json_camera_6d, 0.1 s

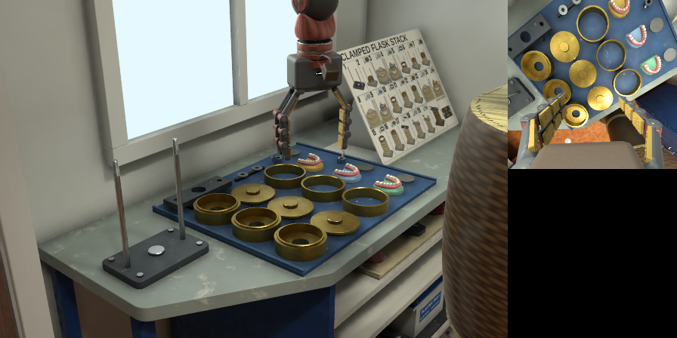R 115 -42 1151, 3 92 39, 96 -14 26, 107. Base. Camera 568, -3 -92 -38
{"arm": {"position": [0.115, -0.042, 1.151], "rotation": [-0.294, -0.364, 0.884, 0.955, -0.141, 0.260], "gripper": 0.107}, "base": [0.000, 0.000, 0.000]}

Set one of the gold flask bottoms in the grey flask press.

{"arm": {"position": [0.068, -0.013, 1.144], "rotation": [-0.244, -0.372, 0.895, 0.970, -0.116, 0.216], "gripper": 0.107}, "base": [0.000, 0.000, 0.000]}
